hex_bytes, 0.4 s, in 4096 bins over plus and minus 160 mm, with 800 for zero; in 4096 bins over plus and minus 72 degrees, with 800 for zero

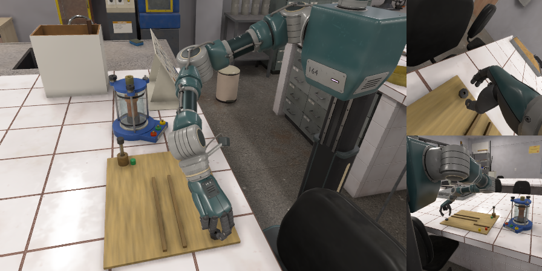R 54 579 479, 0 100 1, 60 1 -80, 42, tips 15 18 124, 23 75 126, 6 75 126, -10 41 66, -21 39 60. Base. Camera 644, 2 55 84, 100 -4 0

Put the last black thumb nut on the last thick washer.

8017FE8527FD7FC7F5915800800800800800800800800800800800800800800800800800800
